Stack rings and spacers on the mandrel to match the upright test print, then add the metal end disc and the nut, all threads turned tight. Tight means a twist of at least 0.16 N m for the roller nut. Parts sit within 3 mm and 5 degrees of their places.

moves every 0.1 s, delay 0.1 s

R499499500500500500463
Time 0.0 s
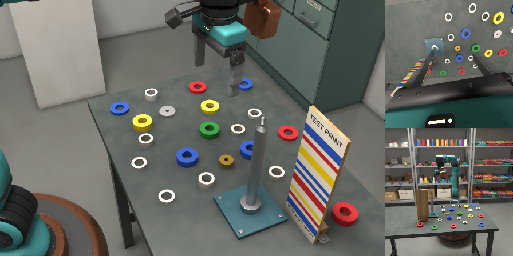C542 R515622425500600500448500586110

R497509503499500501500
R493524508498500503500
R490540514496500506500
R487550517495500508500
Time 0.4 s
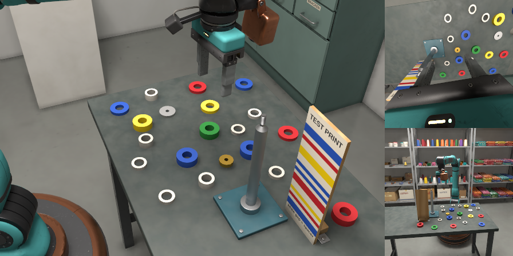C542 R514628427498600499448500586073

R487556519494500510500
R486557520494500510500
R487558520494500510500
R487557519494500510500
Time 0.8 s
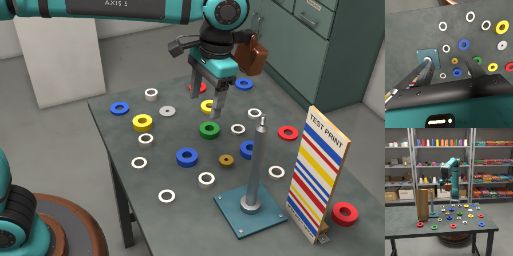C542 R509649434485598491448500586073

R487557519495500510500
R487557519495500510500
R487557519494500509500
R487557520494500509500
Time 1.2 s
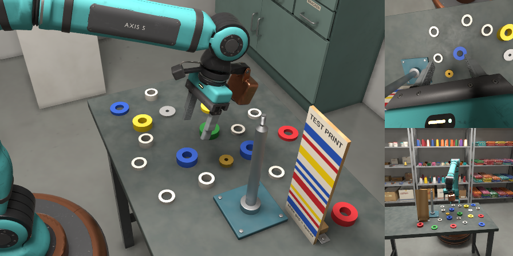C542 R505671441472595484448500586073

R488552518495500509500
R489545516496500507500
R492530511498500504500
R495514506
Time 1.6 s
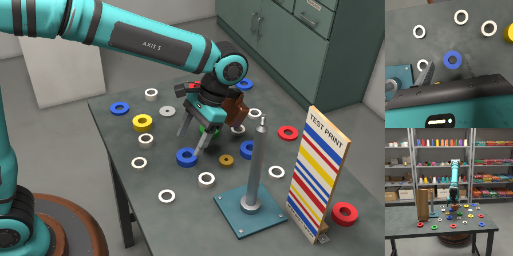C542 R501690447463590477448500585073

hold
R499499500
R499499500500500500500
hold
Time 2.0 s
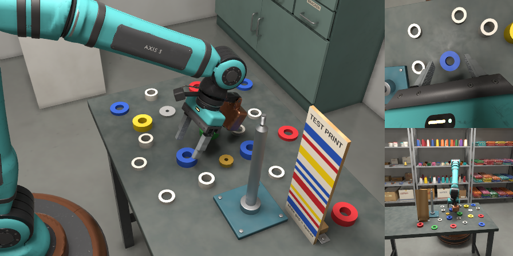C542 R500692448462590477448500585073

hold
R499498500
R499497500
hold
hold
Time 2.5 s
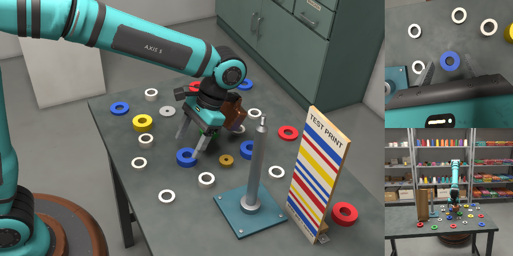C542 R500692448462590477448500585073

hold
R499509500
R499519500
R499522500
R499516500
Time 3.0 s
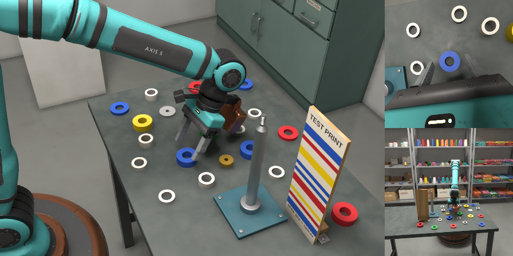C542 R500695448462590477448500585073

R499508500
R499503500
hold
R499499500500500500472
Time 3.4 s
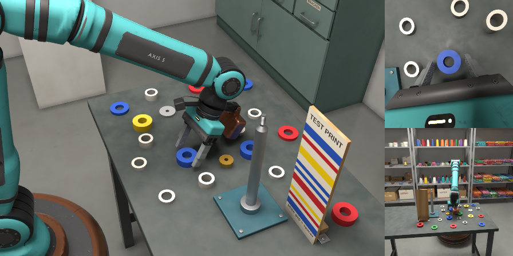C542 R500700448462590477448500585073

hold
hold
hold
hold
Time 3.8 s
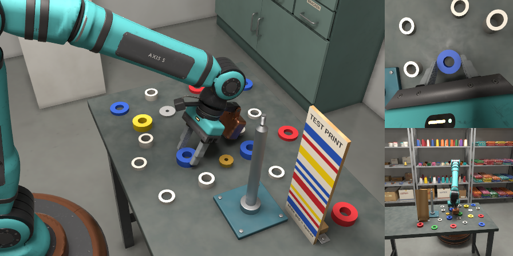C542 R500700448462589477448500585055

hold
R499484500
R500469499500499500500
R503454495500496499500
R507447491500493500500
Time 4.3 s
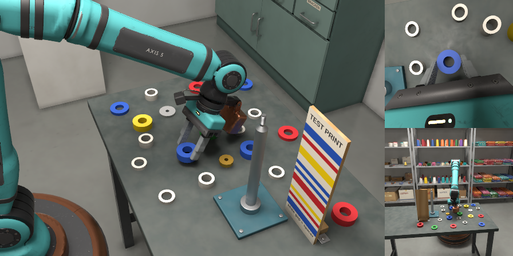C542 R500693448462590477447500585055

R512444485500490500500
R516446481499489500500
R518448478499488500500
R519448477499487500500
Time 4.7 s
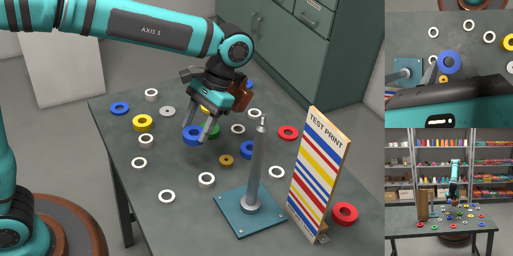C542 R505673442466590472437500578055

R520448477500487500500
R520449477500487500500
R521449476499487500500
R521449476499487500500
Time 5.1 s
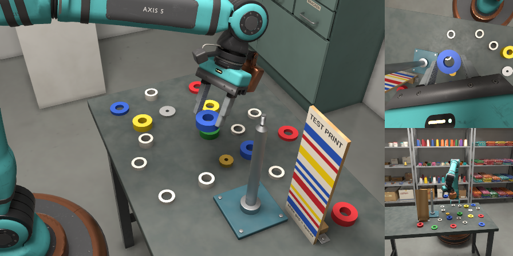C542 R513655434471590467425500566055

R521450476499488500500
R521450475499488500500
R522452474499487500500
R524455472499487500500
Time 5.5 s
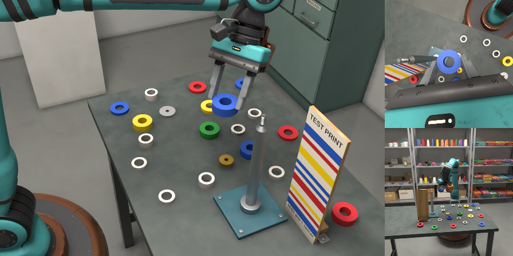C542 R521636424477590463415500553055

R528464468499486500500
R531475465500486500500
R529490467500488500500
R523500474499492500500
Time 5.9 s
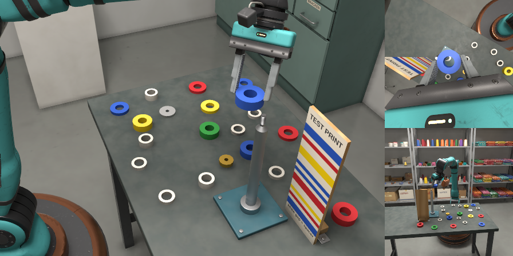C542 R532624412483590459407500538055

R513502485
R504501494499498500500
hold
hold
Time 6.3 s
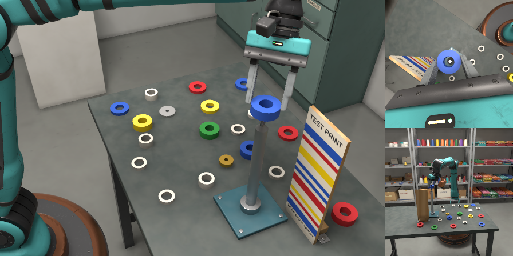C542 R537625407485589458405500532055

hold
R499510501
R498521501
R498529501
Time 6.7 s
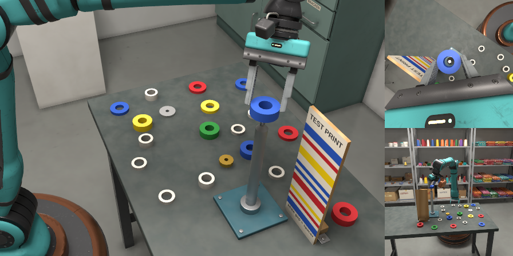C542 R537627407485589458405500532055

R498529501
R499533501500500498500
R499538500499500496500
R499543500499500494500
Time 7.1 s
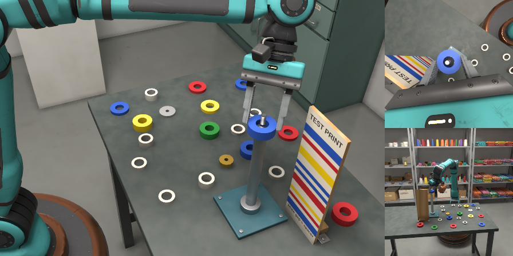C542 R537640407486589457405501532055

R498546500498500494500
R498547501499500495500
R499548501499500497500
R499550500
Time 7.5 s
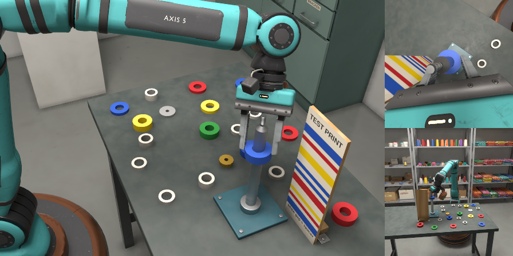C542 R537657407492589455406508532055

R499551500
R498551500
R498549500
R498545501
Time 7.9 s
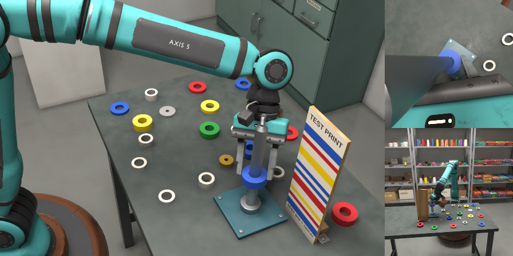C542 R537676407493589455406509532055

R499539501
R498530501
R498521500501500500518
R498510500
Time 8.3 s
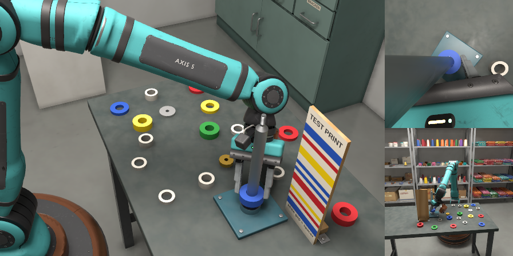C542 R537691407493589455406509532055

hold
hold
hold
hold
R500494517
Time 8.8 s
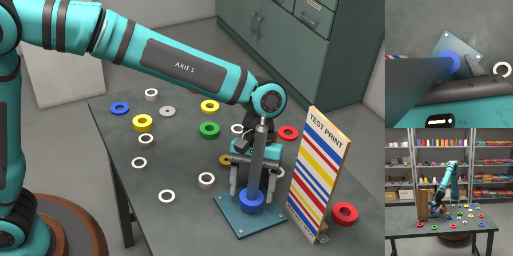C542 R537692407493589455406509532073

R502490533500500500484
R508490544500500502500
R517495543501500503500
R530504541502500505500
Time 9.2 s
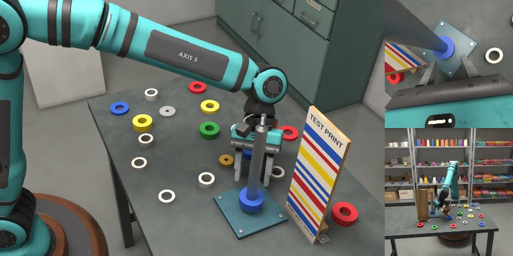C542 R539690419492589455406508532057

R540510538502500505500
R541512533502500505500
R535510527
R521505516
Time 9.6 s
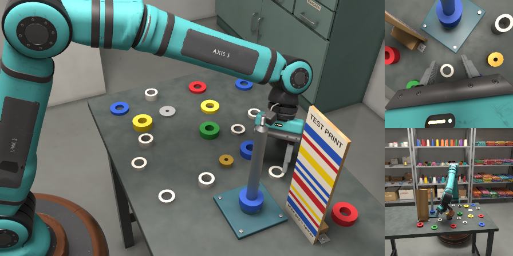C542 R553693432486589457405501532057

R508502507500500500500
R500499501
hold
hold
R499508501
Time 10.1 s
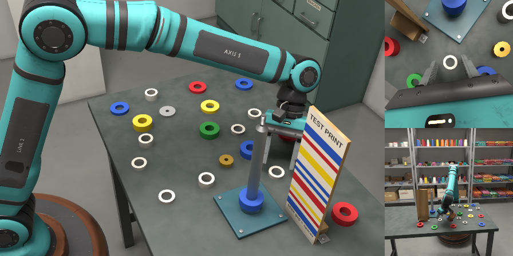C542 R557695435486589458405500532057

R499517501
R499520501
R499515500
R498507500
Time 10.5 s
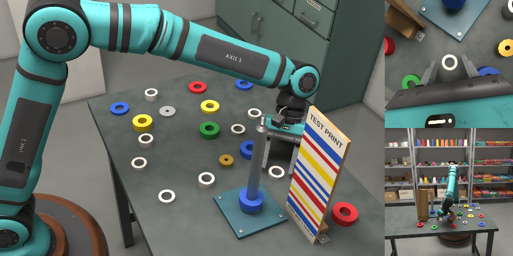C542 R557700435486589457405500532057

hold
hold
R499498500500500500472
hold
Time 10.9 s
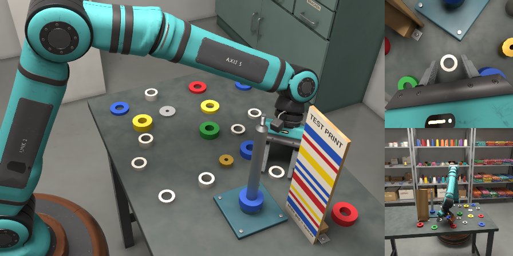C542 R557702435486589458405500532057

hold
hold
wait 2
R499484501
R499469500
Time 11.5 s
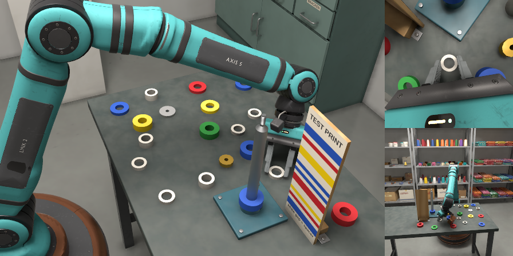C542 R557702435486589457405500532038

R497452498
R495445495
R493441491
R491441488
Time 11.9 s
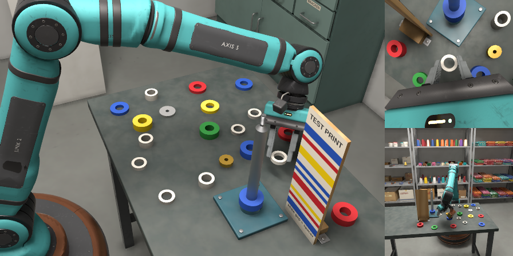C542 R556685434486590458405500532038

R489442485
R488442484
R486442483
R486443483
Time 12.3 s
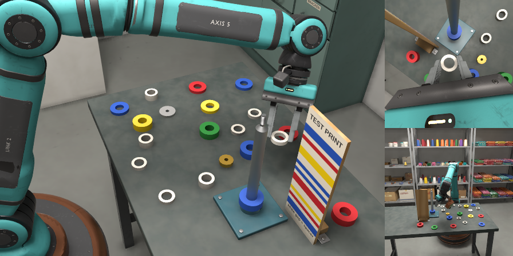C542 R553664428486590458405500532038

R486443482
R486444481
R485444480
R484447479
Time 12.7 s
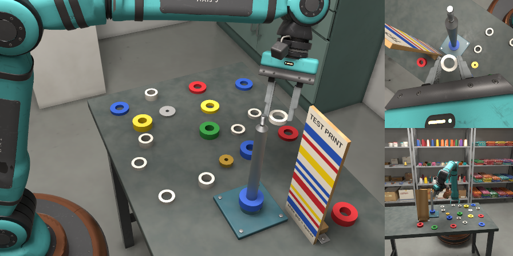C542 R548643421486590458405500532038

R481454475
R478464472
R478481472
R480494475
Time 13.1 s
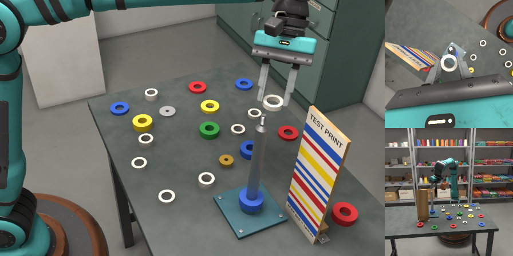C542 R541627412486590458405500532038

R487501484
hold
hold
hold
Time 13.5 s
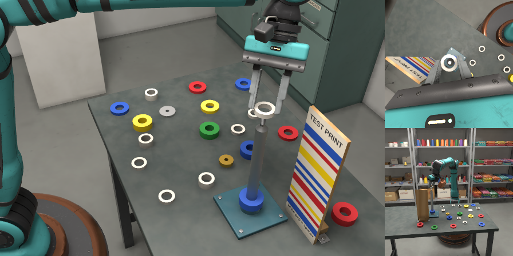C542 R537627406486589458405500532038

hold
R498509500
R498520500
R499527500499500500500
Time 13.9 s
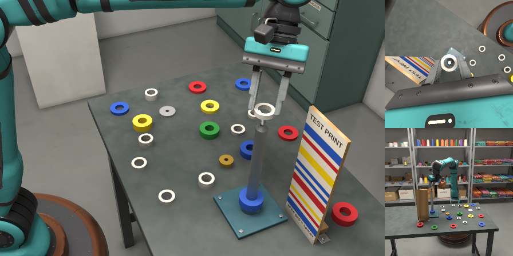C542 R537629406486589457405500532038

R499527501498500500500
R499529501498500499500
R498533501498500498500
R498539500498500496500
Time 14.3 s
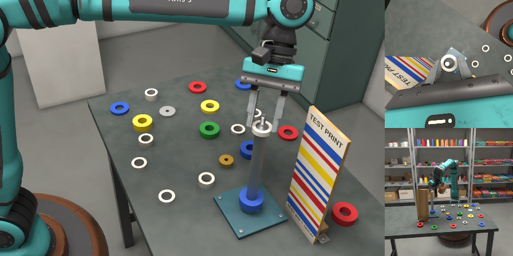C542 R537641406486588455405501532038

R499543500498500495500
R499545500499500495500
R499545501499500496500
R498545501500500497500
